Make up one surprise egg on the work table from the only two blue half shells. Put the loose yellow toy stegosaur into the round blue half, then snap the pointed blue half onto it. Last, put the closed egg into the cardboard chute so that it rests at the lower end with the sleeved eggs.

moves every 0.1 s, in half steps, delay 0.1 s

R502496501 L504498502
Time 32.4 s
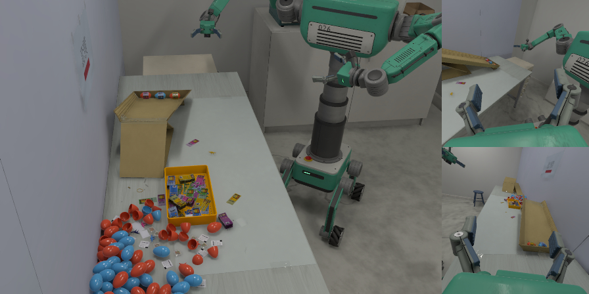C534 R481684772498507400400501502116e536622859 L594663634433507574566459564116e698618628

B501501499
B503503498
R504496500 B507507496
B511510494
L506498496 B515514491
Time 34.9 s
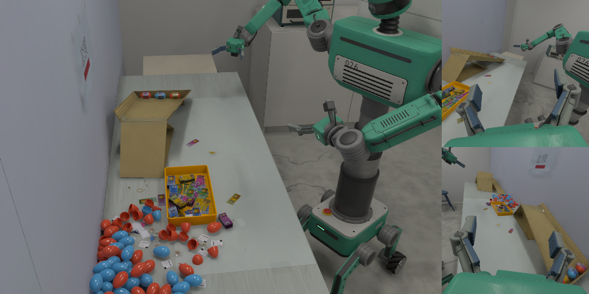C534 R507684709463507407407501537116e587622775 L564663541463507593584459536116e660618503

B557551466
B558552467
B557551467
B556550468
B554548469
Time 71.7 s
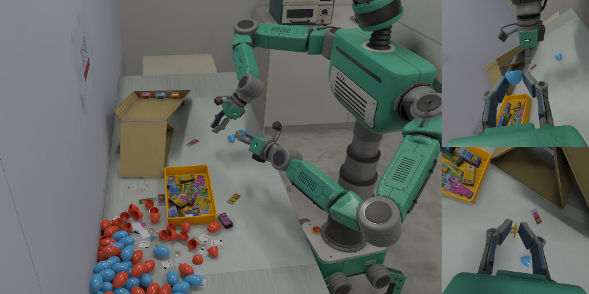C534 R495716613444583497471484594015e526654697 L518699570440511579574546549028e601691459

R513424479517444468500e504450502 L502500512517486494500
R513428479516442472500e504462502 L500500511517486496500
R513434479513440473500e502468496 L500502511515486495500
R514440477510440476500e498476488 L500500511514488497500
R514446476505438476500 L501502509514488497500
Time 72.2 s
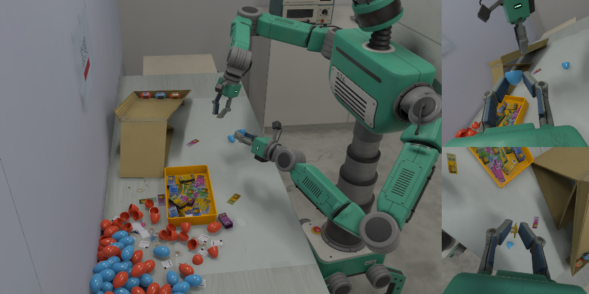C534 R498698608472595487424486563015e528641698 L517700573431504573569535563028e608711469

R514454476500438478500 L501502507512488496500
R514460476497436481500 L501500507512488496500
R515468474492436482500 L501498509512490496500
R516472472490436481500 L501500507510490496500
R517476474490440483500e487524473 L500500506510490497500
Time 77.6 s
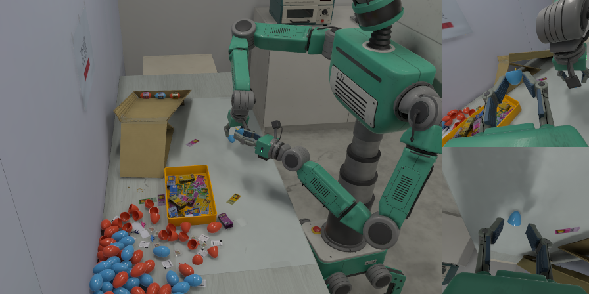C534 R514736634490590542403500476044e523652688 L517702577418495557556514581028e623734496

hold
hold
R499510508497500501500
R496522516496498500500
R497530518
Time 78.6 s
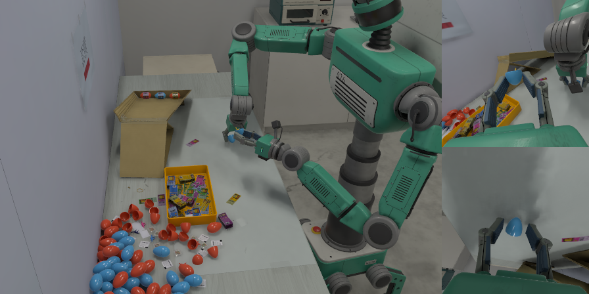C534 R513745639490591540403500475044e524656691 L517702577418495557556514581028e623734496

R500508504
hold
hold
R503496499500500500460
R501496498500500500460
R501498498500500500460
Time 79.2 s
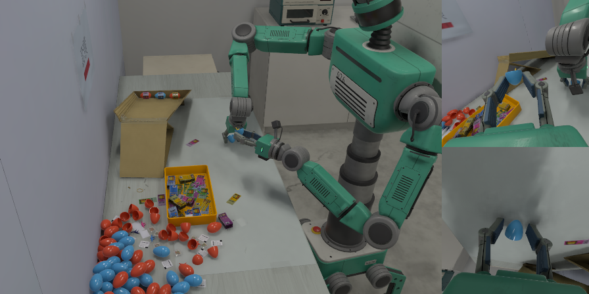C534 R513747640490591540403500475044e525657692 L517702577418495557556514581028e623734496

hold
R503496499500500500465
hold
hold
hold
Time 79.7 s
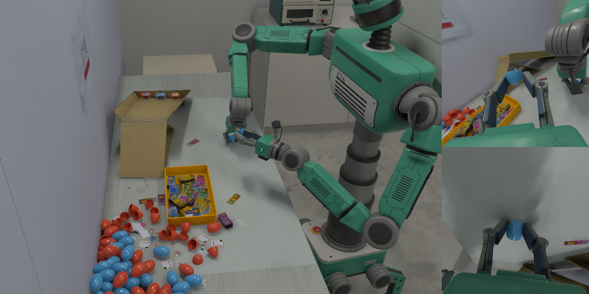C534 R512747639490591540403500475027e525657692 L517702577418495557556514581028e623734496

hold
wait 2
R503480499 L502496496503500499504
R503462499 L503494493503500497490
R502440496498502504500e504474517 L504494491506500496500
R502424490493506506500e506472522 L502494490506500496500
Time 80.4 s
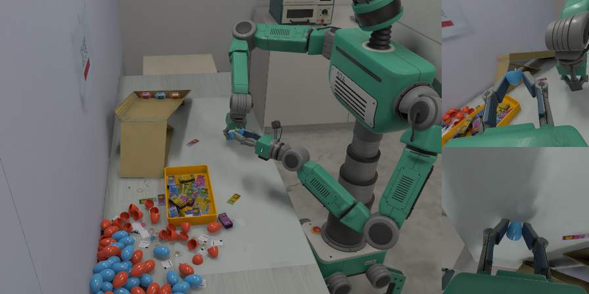C534 R512742639489591539403500475026e525655693 L517702577418495557557512582028e623734495

R502408479482514512500 L502494490506500496500
R501398466471522518500 L503492488506500496500
R501390460463526522500 L503494486508500497500
R502384453458528524500 L503492486509500495500
R501388444452530522500e522470537 L502492484509500495500
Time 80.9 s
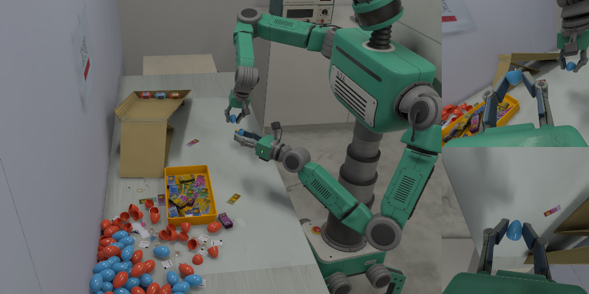C534 R512717632480596520402481494026e529644702 L517701574418494557557504582027e624733494

R501398434445530519500e519486532 L502492484509500493500
R500418426441528513500 L501492481509500493500
R499436422437526507500 L500492483509500493500
R501452418435522501500 L500492483510500496500
R502464416433520501500 L502492484510500496500
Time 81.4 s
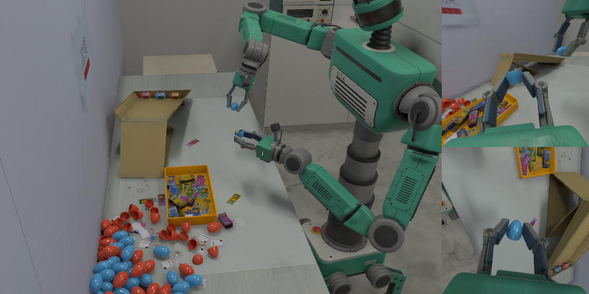C534 R512695614468592477408476532026e533640710 L517700570418495557557494582027e625733492

R501468414431518500500 L504492484509500495500
R500468416431518500500e501552507 L503492486507500494500
R502468416432518498500e496562500 L501494487509500495500
R502470416432518498500e494572489 L501494487508500497500e499498497
R502470416433518501500e489584478 L501494487506500496500e503500499
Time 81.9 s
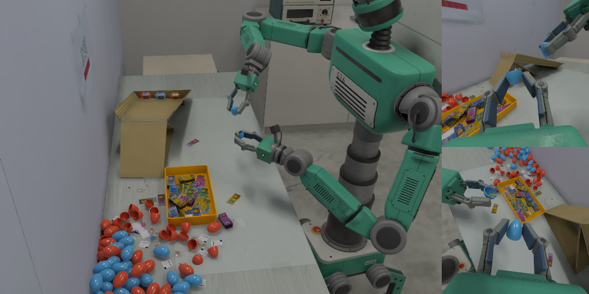C534 R512686592461565435416504554026e534650712 L517699566418494556557485581027e625733490

R503470419435518501500e490600466 L503494488506500496500e503500499
R502472425439516501500e496610457 L502494490506500496500e501498498
R501478434446514500500 L502494490505500498500e500498496
R499498439457512500500 L504494491505500498500e500498496
R497516443468508498500 L503494493503500497500e500498496
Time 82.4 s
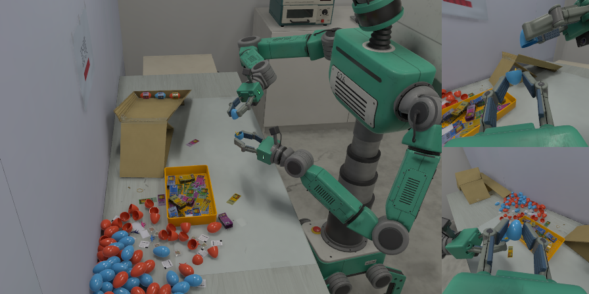C534 R511679573450525417424534556026e532673703 L517698564417494556556479580027e627732489

R498524452479504498500 L502494494503500497500e497498497
R500526463488502497500 L502496494e497498497
R501518481 Le499498497
L503496499502500501500
hold
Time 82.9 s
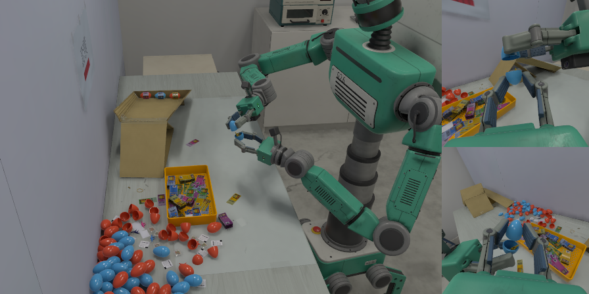C534 R510685564448515416427543553027e534690693 L517698562417495556556476580027e627732489

hold
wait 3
R502498501
hold
hold
R503498499
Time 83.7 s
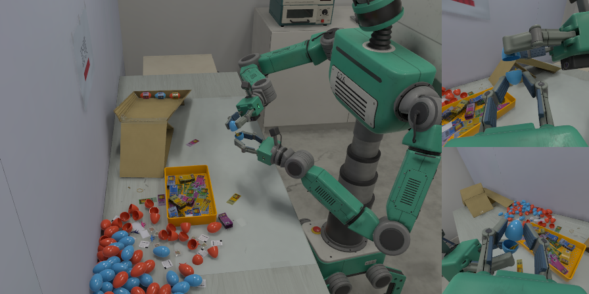C534 R510685564448515416427543553030e534690693 L517697562417494556556476579027e627732489

hold
R502500501502498501500
R504506502503498503500
R505510504
R507512503
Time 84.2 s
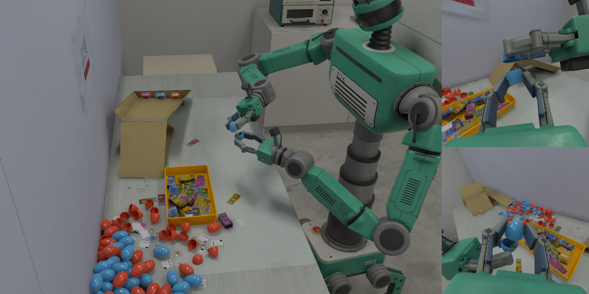C534 R510686565449516415426541553030e534689694 L517697562417494556556476579027e627732489

R507510503
R509510499
R507508499
R507504499
R505502498
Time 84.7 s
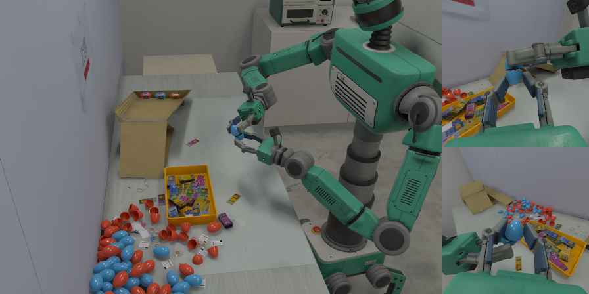C534 R512690565449516415426541553030e535692694 L517697562417494556556476579027e627732489

R506498496
R507496494
R507496494
R506498496
hold
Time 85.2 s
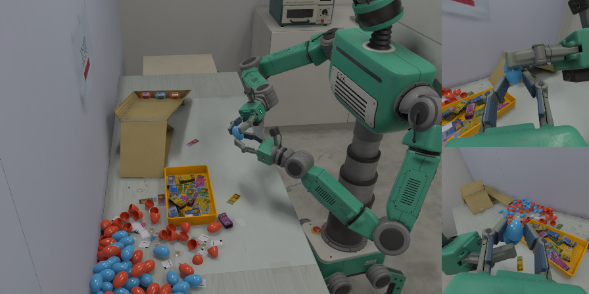C534 R513690564449516416426541553030e535693693 L517697562417494556556476579027e627732489

R506500500
R507502499
R507506499
R507508499
R509510499
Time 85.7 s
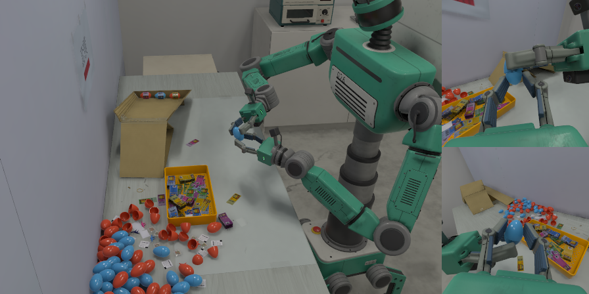C534 R513691564449515416426541553030e536694693 L517698562417494556556476579027e627732489

R510510497
R512512498
R512514498
R514516497
R514518497
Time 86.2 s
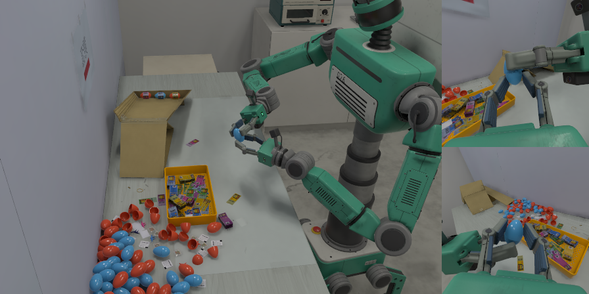C534 R514692564448514416425541553030e537695693 L517699562417495556555475579027e628732489

R514518497503498497500
hold
hold
hold
R508506501
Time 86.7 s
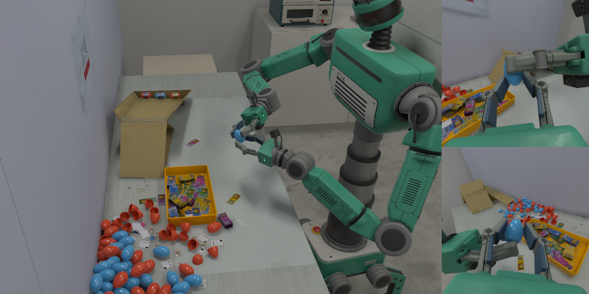C534 R515693563448514416425541553030e537696692 L517699562417496556555475579027e628732488

R506502500
R504500502
R504500502 L496484498501498503539
hold
hold
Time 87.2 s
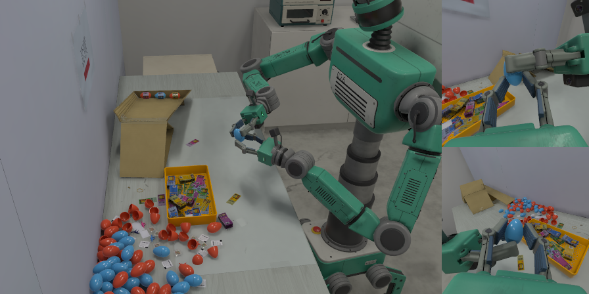C534 R514692563449515415425541552030e536695693 L517698562417495556555475580027e628732489

hold
R504504500
hold
L505498498
L522500488
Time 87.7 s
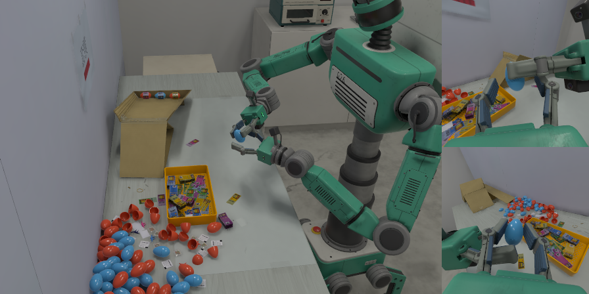C534 R514693563449516415426541553030e536695693 L517697562417494556555475580067e627732489

L543500474498500499500
L555498460494502498500e539474432
L557492450488502493500e525450402
L541482448473502480500e485414377
R501496503502500501500 L523474449462504471500e445378370
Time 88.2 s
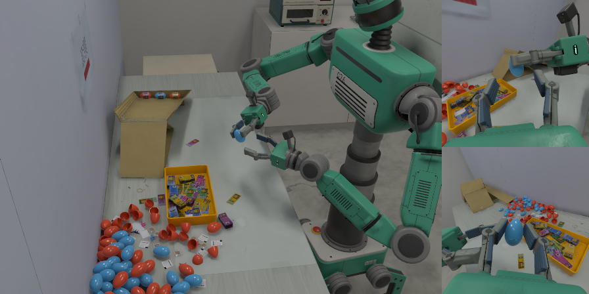C534 R515693563449516415426541553030e536695693 L528697553417502556555478581066e635728477

R500498517512504498500 L505470450457504467500e422352379
R497502533521510496500 L496472451455502467500e421354407
R494504552533514492500 L498472458458502470500e431366435
R492506566545518490500 L505474465465504475500e451390456
R494508573551520491500 L511480474472502480500e465420475
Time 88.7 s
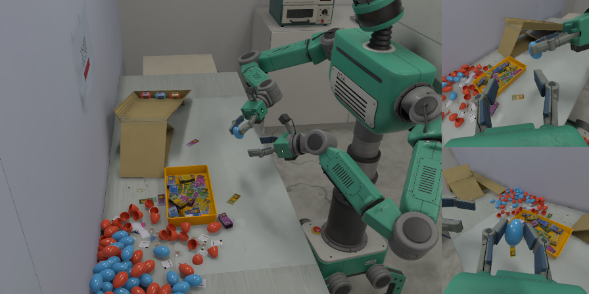C534 R513694571444533424431533565030e534688695 L529691541425543549553495585066e619694450

R493508575554522490500 L509484482478502485500e474452489
R494508569549520490500 L507490492489502491500
R495504559542518491500 L503494497
R496502546533514494500
R498500536526510495500
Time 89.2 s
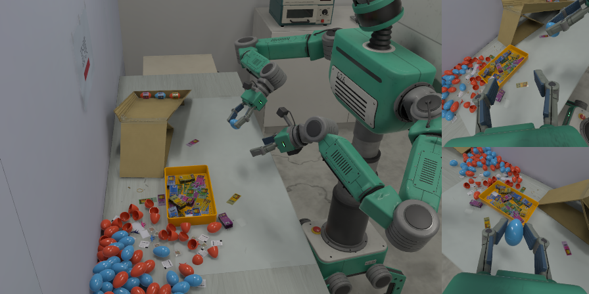C534 R512696588437563454446506584030e528671695 L530688537430556544554500584066e614683447

R498500521515506495500
hold
R502498501
hold
hold
hold
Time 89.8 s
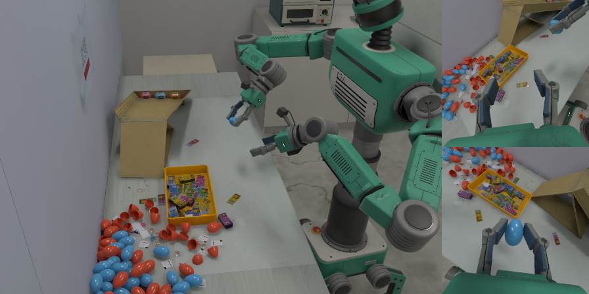C534 R511697592437568463449500586030e527668694 L530688537430556544554500584066e614683447

L501498503
hold
hold
L501496503
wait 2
R483496532500504500500
R461494564499508497500e526498563
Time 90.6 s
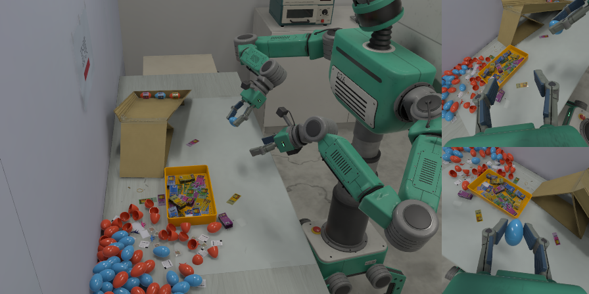C534 R511697592437568463449500586030e527668694 L530688537430556544554500584067e614683447

R446494590499510493500
R439496602497512492500
R434494609497512492500
R433494611499514493500
R431492610499514493500e555484572
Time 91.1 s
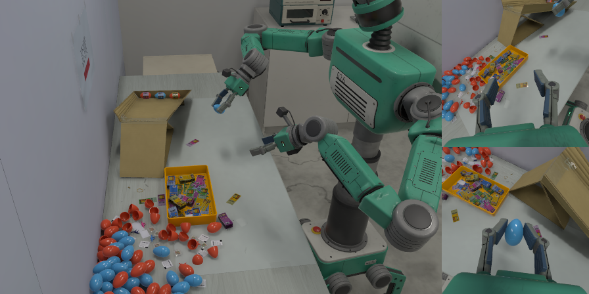C534 R495696617438572468458504591030e537664716 L530688538430556544554500584067e614683447

R432492608499514493500
R432494608499514493500
R435494607499512493500
R435494607499512493500
R434492609499514493500e529494525
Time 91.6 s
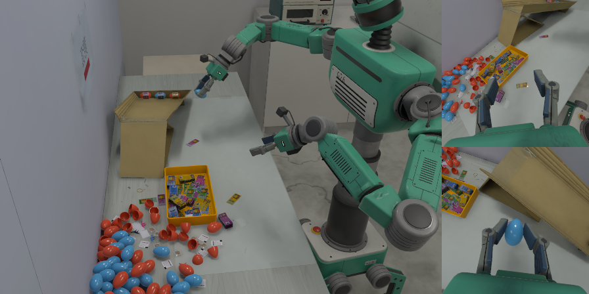C534 R479695643440575473469508595030e551659732 L530688538430556544554500584067e614683447

R433494606499514493500
R433498606497514492500
R435504605498514495500
R435516605498514495500
R437530602499514493500
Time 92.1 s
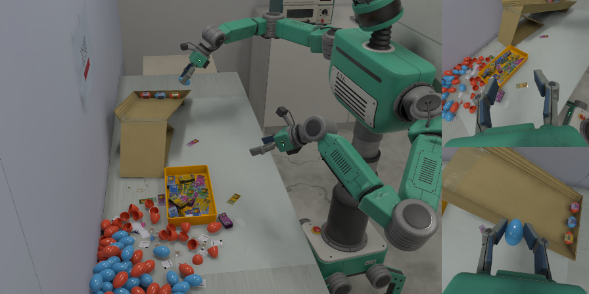C534 R460696672442579479481513597030e557657737 L530688538430556544554500584067e614683447

R439544596499516493500
R443556591500516494500e480524481
R447562587500514496500
R455560574500514496500
R462550562501512498500
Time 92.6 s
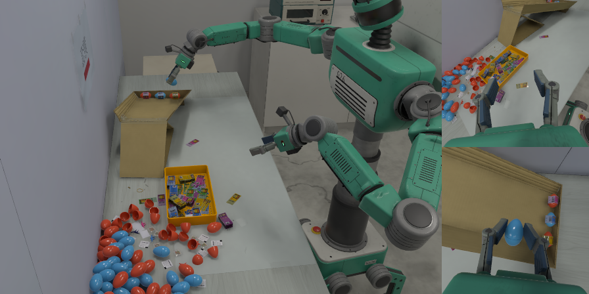C534 R443710700445582485496516599030e554660734 L530688538430556544554501584066e614682447

R472538547501508498500
R480528533501506498500
R491514516
hold
hold
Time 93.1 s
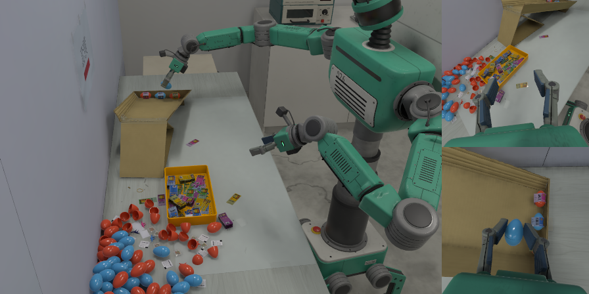C534 R436719710446583488502516599030e549664730 L530688538430556544554500584066e614682447

hold
hold
hold
R503494497
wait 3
R498512499
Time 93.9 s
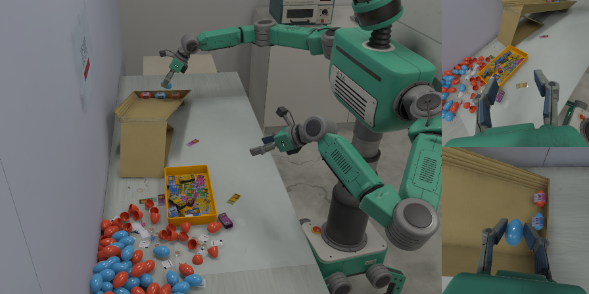C534 R437719710446583488502516599030e550663730 L530688538430556544554500584066e614682447

R495532502
R494544504
R494544504500500500500
R497536503
R500528500
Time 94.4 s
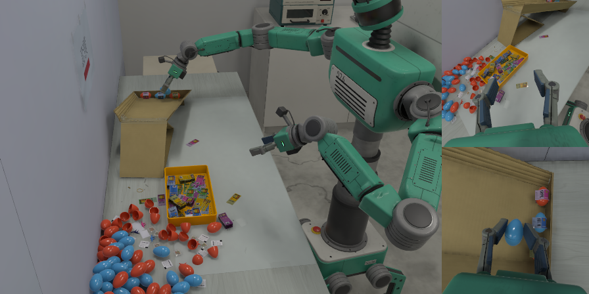C534 R435727711447584488502516599030e547667727 L530688538430556544554500584066e614682447

R503522499
R503518499
R503508499
hold
hold
